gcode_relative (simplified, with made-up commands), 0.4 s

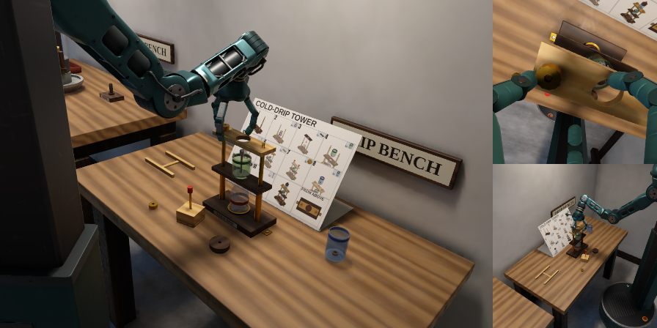R 477 -295 270, 0 1 -100, -79 -61 0, 87, tips 0 -54 153, 44 26 152, -44 26 152. Base. Camera -543 -306 687, 89 -4 -45, -1 -100 6

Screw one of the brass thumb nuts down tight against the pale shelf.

G91 G1 X4.3 Y-22.1 Z-0.5 A0.0 B0.0 C0.0 S76.1
M100 (thumb) 0.0 1.4 -0.1
M100 (base) 0.0 0.0 0.1
